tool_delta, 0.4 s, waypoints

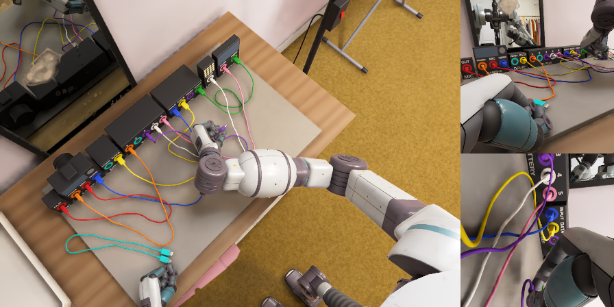R -36 1042 424, 51 64 57, -73 -2 68, 0, tips 23 46 153, 24 72 155, 9 56 79. L -187 1101 -31, 29 82 49, 53 29 -80, 0, tips 46 -81 125, 29 -56 79, 8 -50 80. Base. Camera 1095, 0 95 31, 100 0 0

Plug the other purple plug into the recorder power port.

R487507489490500492500t501510497i501490497m500500500 L493501509500501499500t495499501i500500501m500500501 B500500500
